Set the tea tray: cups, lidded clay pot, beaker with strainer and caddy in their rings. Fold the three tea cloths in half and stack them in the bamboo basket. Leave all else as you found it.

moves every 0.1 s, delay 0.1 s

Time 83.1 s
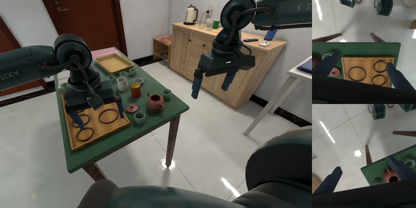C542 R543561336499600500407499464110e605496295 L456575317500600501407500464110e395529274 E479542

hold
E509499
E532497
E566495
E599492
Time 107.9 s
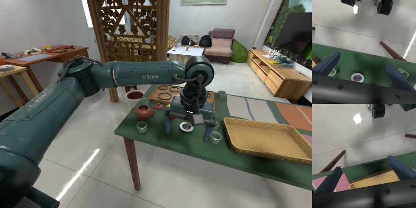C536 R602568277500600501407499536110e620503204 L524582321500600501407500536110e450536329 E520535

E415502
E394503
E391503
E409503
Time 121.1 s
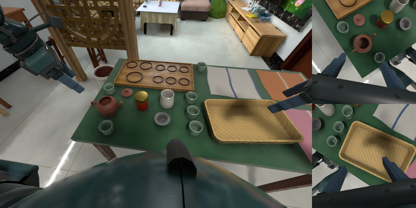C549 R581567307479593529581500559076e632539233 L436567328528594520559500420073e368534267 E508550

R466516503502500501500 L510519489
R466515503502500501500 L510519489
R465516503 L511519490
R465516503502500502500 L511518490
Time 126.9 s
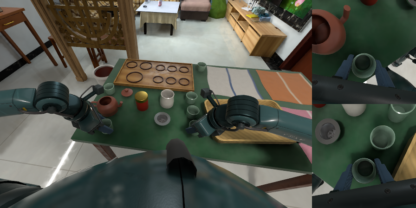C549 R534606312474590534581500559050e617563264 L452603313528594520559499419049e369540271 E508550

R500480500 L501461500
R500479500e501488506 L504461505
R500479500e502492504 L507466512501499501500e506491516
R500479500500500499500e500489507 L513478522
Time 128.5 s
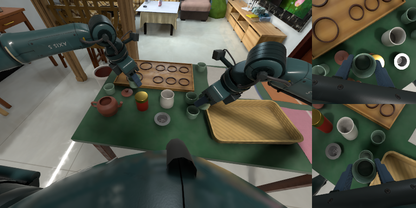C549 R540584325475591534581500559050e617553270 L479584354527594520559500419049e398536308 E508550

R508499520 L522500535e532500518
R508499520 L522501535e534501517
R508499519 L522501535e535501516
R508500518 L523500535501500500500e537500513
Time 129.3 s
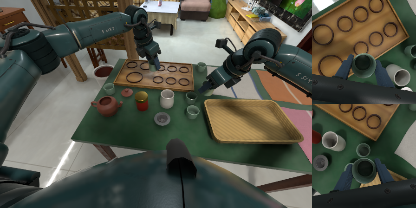C549 R547584342475591534581500559050e614552273 L499585382527594519559499419049e429537320 E508550

R508499520 L506522512
R508499519 L501525505
R508499519 L500523502
R507499517 L500521500
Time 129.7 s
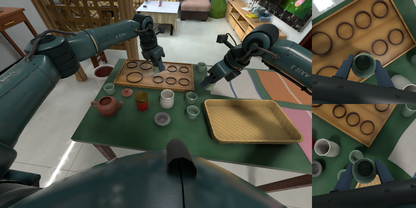C549 R551583351475591534581500559050e612552277 L502595388527594520559500419049e438542321 E508550

R506500515 L500518500
R504500510 L500513499
R503500506 L500507500
R502499503 L500503500
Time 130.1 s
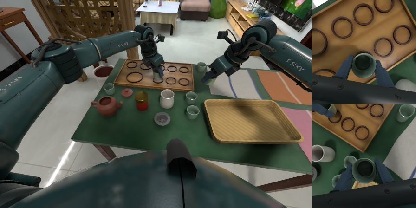C549 R553583356475591534581500559050e610551278 L502601388527594520559500419049e438545321 E508550

hold
R500500500
hold
hold
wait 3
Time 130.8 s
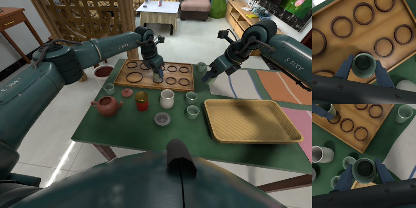C549 R553583357475590534581500559050e610551278 L502602388527594520559500419049e438545320 E508550

hold
L500500499
L500501499
L501503499
L502505499
L502507498501500500500
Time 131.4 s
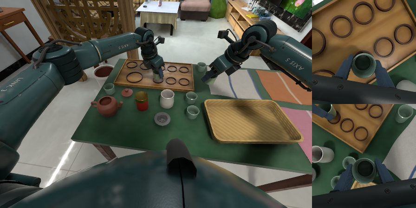C549 R553583357475590534581500559050e610551278 L503603387527594520559500419049e438545320 E508550

L501507499
L500507500
L500506500
L500505499
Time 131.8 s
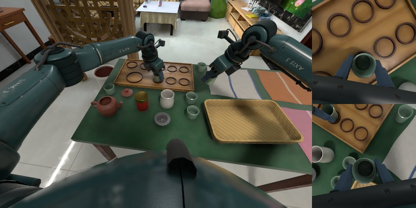C549 R553583357475590534581500559050e610551278 L503606387527594521559501419049e438547320 E508550

hold
hold
L500502500499500500517
hold
L500501500500500500500
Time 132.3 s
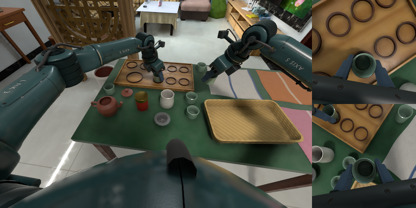C549 R553583357475590534581500559050e610551278 L503606387528594521559500419050e438547320 E508550

hold
hold
L500500500
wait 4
R498500502 L500497500500500500506
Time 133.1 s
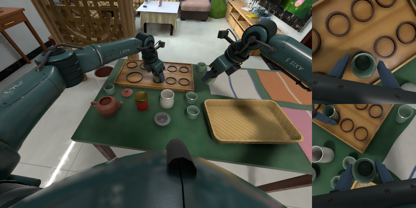C549 R553583357475590534581500559050e610551278 L503607387528594521559500419066e438547320 E508550

R495501504 L500493500
R490502508 L500487500
R486502511 L500481500
R483503515 L500475501
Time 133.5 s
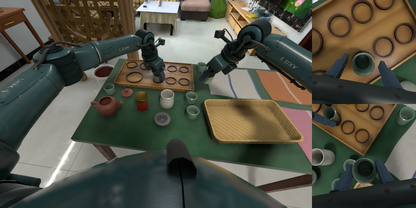C549 R551584359475590534581500559050e608552280 L503603387528594521559500419072e438546320 E508550

R481504517 L499473500
R480504518 L496472499
R480503517 L492473497
R479503517 L482480494
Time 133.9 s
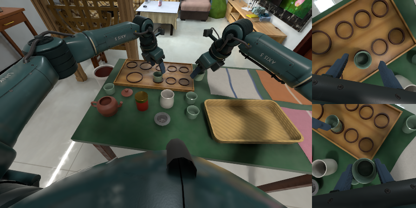C549 R543586366475591534581500559050e600552287 L502591387528594521559501419072e436541321 E508550

R480504517 L471490490499500500500
R480504518 L464497488
R480504518 L462500487
R480504517 L462502487
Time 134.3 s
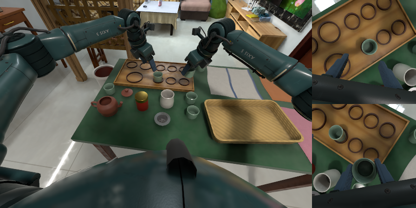C549 R534587374475591534581500559050e591551293 L489587383528594521559500419072e424538319 E508550

R480505516 L463502487
R482506515 L463502487
R484508513 L463502488
R486510511 L462502488
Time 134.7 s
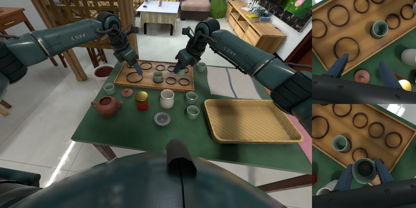C549 R526590381475591534581500559050e580550298 L473588377528594521559500419072e408539313 E508550

R488512508500500499500 L462502487
R490513506 L462502487
R491513505 L463501487
R493513504 L463502487
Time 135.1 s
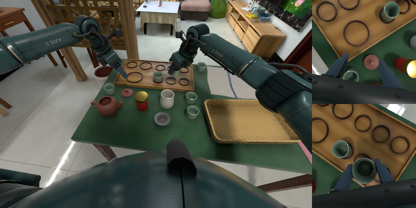C549 R521595384476591534581500559050e572551300 L457589372528594521559500419072e395540305 E508550

R493513503 L463504488
R493512503 L470510490
R494510503 L480515493
R496507502 L490515496
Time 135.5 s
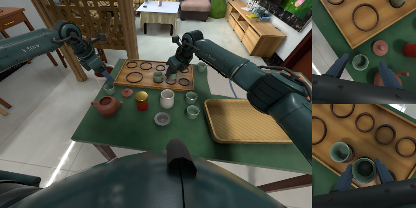C549 R518601386476591534581500559050e567553301 L443593367527594520559500419072e384541295 E508550

R498504501 L497511499
L500506500
hold
hold
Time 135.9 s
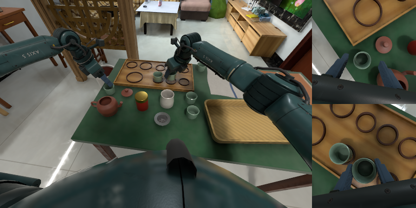C549 R517602386476591534581500559050e566553301 L442596367527594520559500419072e384542295 E508550

hold
R500501500 L500502501
R500502500500500501500 L500505501e500499500
R500504499 L500510500e500500500
R500505499 L501514500e501502501
R500506499 L501518500
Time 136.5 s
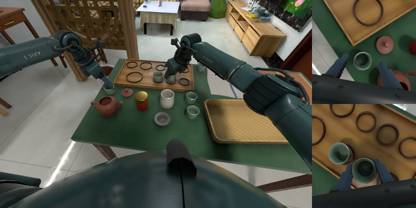C549 R517602386475591534581500559050e566554301 L442598367527594520559500419072e384542295 E508550

R500506500 L501521500
R500506500 L501519500500500499500
R500505500 L501517500
R500503500 L500512500
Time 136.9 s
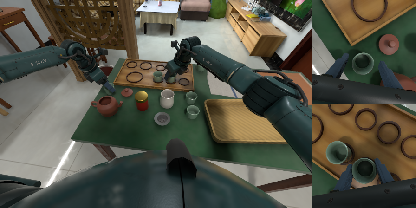C549 R517605386475591534581500559050e566556300 L442606367528594520559500419072e385545295 E508550

R500502500 L500507500
hold
hold
hold
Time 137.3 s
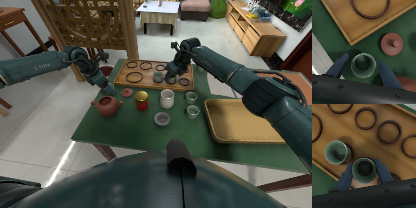C549 R517606386475591534581500559050e566556300 L442609368528594520559500419072e385546296 E508550

R500501500500500500516 L500500500500500500497
hold
L500500500500500500497
L500500500500500500497
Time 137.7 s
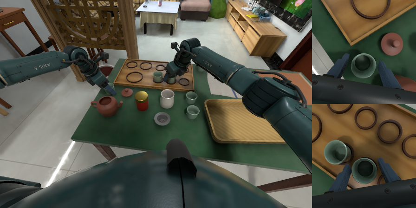C549 R517606386475591534581500559066e566556300 L442609367528594520559500419068e385546296 E508550

L500500500500500500497
L500500500500500500497
L500500500500500500497
L500500500500500500497
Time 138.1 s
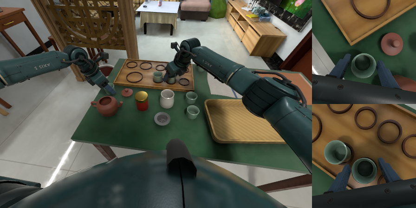C549 R517606386475591534581500559066e566556300 L442609368528594520559500419062e385546296 E508550

L500500500500500500497
L500500500500500500497
L500500500500500500497
L500500500500500500497
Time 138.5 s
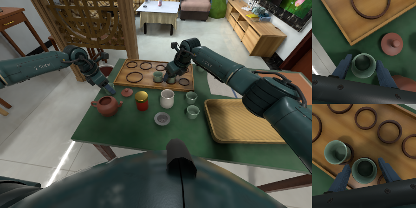C549 R517606386475590534581500559066e566556300 L442609368528594520559500419056e385546296 E508550

L500500500500500500497
L500500500500500500497
L500500500500500500497
hold
L500500500500500500497
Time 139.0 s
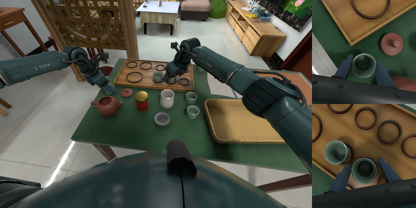C549 R517606386475590534581500559066e566556300 L442609368528594520559500419050e385546296 E508550

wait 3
R500497500500500500504 L500499500
R500493500 L500497500
R500487500 L500493500
R500481500 L500489500
R500475500 L501486500
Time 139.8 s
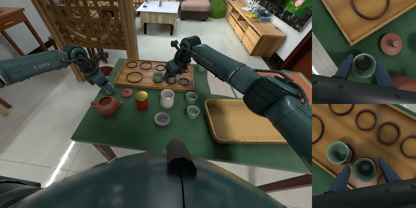C549 R517603386475591534581500559066e567555301 L442608367528594520559500419050e385545295 E508550

R501473499 L500485500
R503472494499499500500 L500484500
R505474487499498500500 L500484500500500501500
R507482476500497500500 L500484500
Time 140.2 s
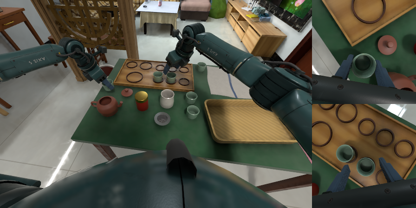C549 R518591384474591533580500560070e571549301 L443601367528594520559500419050e384543295 E508550

R510493467500496500500 L501484500
R512500462500495500500 L501485500
R512501461499494500500 L502485501
R513501461499494500500 L503485503
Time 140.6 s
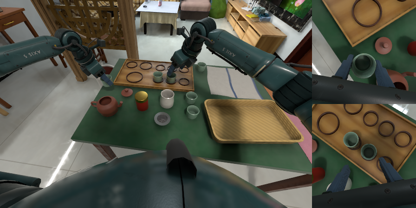C549 R522587370473590533576500565070e587551295 L443594367527594520559500419050e384541295 E508550

R513501461499495500500 L505486504
R512501461499495500500 L508487504
R512502461499494500500 L510489505
R512501461499494500500 L510491506
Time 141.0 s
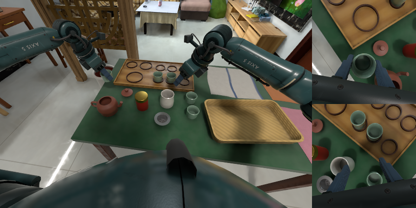C549 R527587356471591530572500570070e597553289 L445589369527594520559500419050e386540297 E508550

R512502461499494500500 L511492507
R512502461500495501500 L512493508
R512504463500495501500 L512494507
R509511471499496500500 L511494507
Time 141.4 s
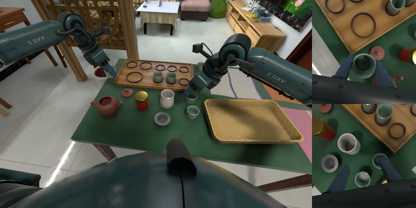C549 R532588337468590528565500576070e610555277 L450586372527594520559500419050e390539302 E508550

R505518482499497500500 L510495506
R502519492 L506497504
R501513498 L504498502
R500506500
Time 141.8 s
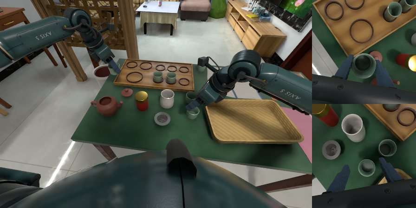C549 R534594331467591526563500578070e613557273 L454584374527594520559500419050e393538304 E508550

hold
hold
hold
R500502500
R500505500
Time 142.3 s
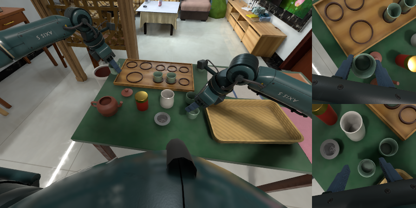C549 R534596331467591526563500578070e613558273 L454584374527594520559500419050e393538304 E508550

R500510500
R501515500
R501518500
R501520500
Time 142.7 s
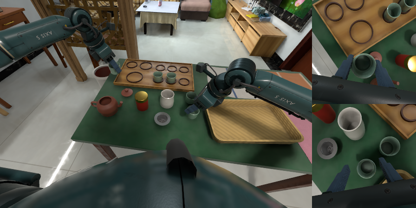C549 R535600331467591526563500578070e613560272 L454584374527594520559500419050e393538304 E508550

R500519500
R500516499
R500512499
R500507500
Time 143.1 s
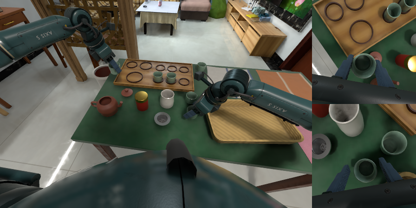C549 R535607331467591526563500578070e613563271 L454584374527594520559500419050e393538304 E508550

R500503500
hold
hold
hold
hold
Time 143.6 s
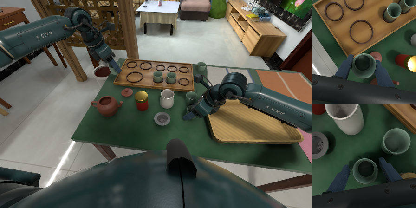C549 R535609331467591526563500578070e612564270 L454584374527594520559500419050e393538304 E508550

R500500500500500499497
hold
R500500500
R500500500500500500497
hold
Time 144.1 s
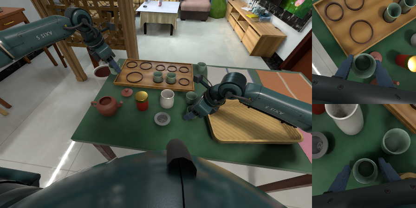C549 R535609331468591526563500578064e612564271 L454584374527594520559500419050e393538304 E508550

R500500500500500500497
hold
R500500500500500500497
hold
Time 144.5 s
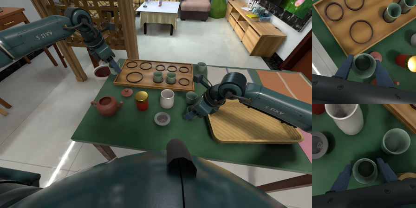C549 R535609331468591526563500578058e612564271 L454584374527594520559500419050e393538304 E508550

R500500500500500500497
hold
R500500500500500500497
hold
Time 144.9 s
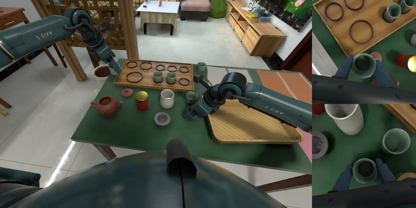C549 R535609331468591526563500578052e612564271 L454584374527594520559500419050e393538304 E508550

R500500500500500500497
hold
R500500500500500500497
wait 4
R500496500
R500491500
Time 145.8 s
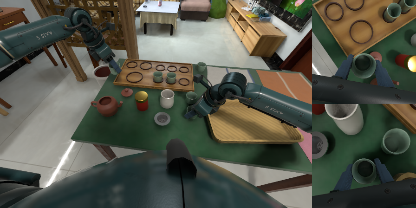C549 R535609331468591526563500578050e612563271 L454584374527594520559500419050e393538304 E508550

R500481500
R500473501500500501500
R500468505
R500467510
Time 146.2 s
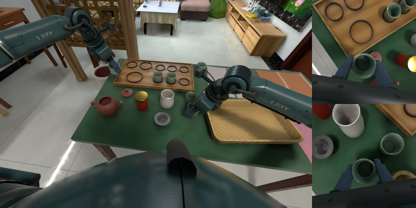C549 R535600331467591526563500578050e613560272 L454584374527594520559500419050e393538304 E508550

R499475522500502500500
R499486533501503500500
R499495538500504500500
R500498539500504500500
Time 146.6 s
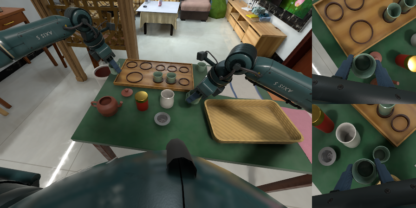C549 R535592339467591527564500576050e610557277 L454584374527594520559500419050e393538304 E508550

R500499540500504500500
R499500540501504500500
R499500539501504500500
R500499539501504500500
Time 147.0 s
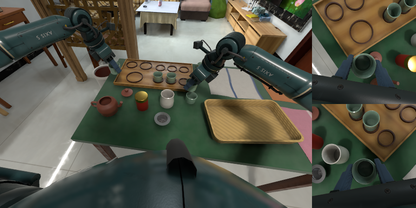C549 R535591356469591529569501573050e601556285 L454584374527594520559500419050e393538304 E508550

R500499540501504500500
R499500540501504500500
R499503538500504499500
R500506534500503499500
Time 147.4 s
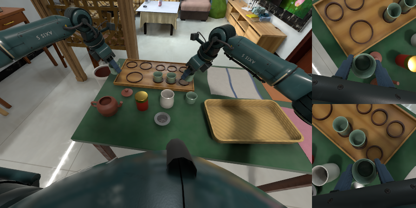C549 R534591373470590531573501569050e591553293 L454584374527594520559500419050e393538304 E508550

R500513523501502500500
R500519512
R500521505
R500518502
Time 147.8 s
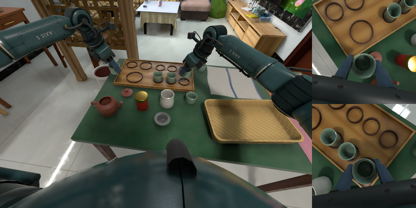C549 R534597383471590532575500566050e581554297 L454584374527594520559500419050e393538304 E508550

R500513500
R500507500
R500503500
hold
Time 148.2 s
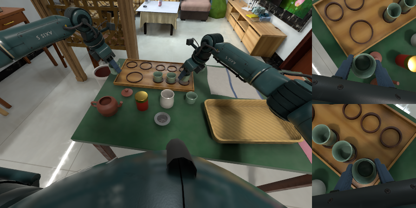C549 R534601383471590532575500566050e580555297 L454584374527594520559500419050e393538304 E508550

hold
hold
R501501500
R501502500500501500500
R501504500
